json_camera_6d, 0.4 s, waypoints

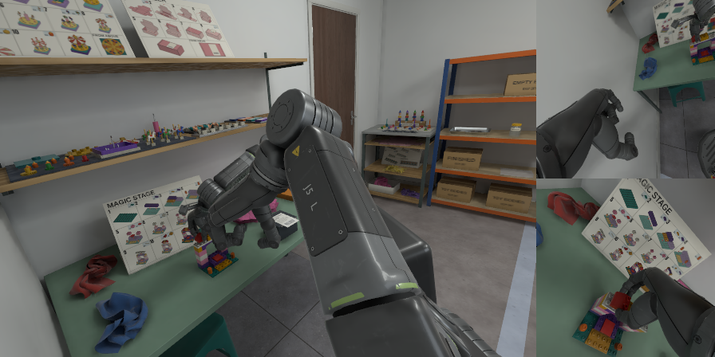R -258 217 976, 10 94 34, -75 -15 64, 26, tips 15 25 124, 23 66 125, 6 66 125, -10 43 56, -22 42 51. L -38 115 416, 10 94 34, 98 -2 -22, 28, tips 16 -17 106, 16 -77 107, 6 -44 74, -10 -40 66, -21 -39 60. Base. Camera 648, -9 -94 -34
{"right": {"position": [-0.258, 0.217, 0.976], "rotation": [-0.650, 0.320, -0.689, -0.753, -0.149, 0.641], "gripper": 0.026, "thumb": [0.015, 0.025, 0.124], "index": [0.023, 0.066, 0.125], "middle": [0.006, 0.066, 0.125], "ring": [-0.010, 0.043, 0.056], "little": [-0.022, 0.042, 0.051]}, "left": {"position": [-0.038, 0.115, 0.416], "rotation": [0.194, -0.351, 0.916, 0.976, -0.022, -0.215], "gripper": 0.028, "thumb": [0.016, -0.017, 0.106], "index": [0.016, -0.077, 0.107], "middle": [0.006, -0.044, 0.074], "ring": [-0.010, -0.040, 0.066], "little": [-0.021, -0.039, 0.060]}, "base": [0.000, 0.000, 0.000]}

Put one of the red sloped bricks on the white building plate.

{"right": {"position": [-0.251, 0.217, 0.980], "rotation": [-0.652, 0.319, -0.688, -0.752, -0.153, 0.641], "gripper": 0.011, "thumb": [0.016, 0.051, 0.116], "index": [0.021, 0.053, 0.121], "middle": [0.006, 0.054, 0.121], "ring": [-0.011, 0.043, 0.056], "little": [-0.021, 0.041, 0.051]}, "left": {"position": [-0.038, 0.115, 0.416], "rotation": [0.186, -0.352, 0.917, 0.978, -0.022, -0.207], "gripper": 0.027, "thumb": [0.016, -0.017, 0.106], "index": [0.016, -0.077, 0.107], "middle": [0.006, -0.044, 0.074], "ring": [-0.010, -0.040, 0.066], "little": [-0.021, -0.039, 0.060]}, "base": [0.000, 0.001, 0.000]}
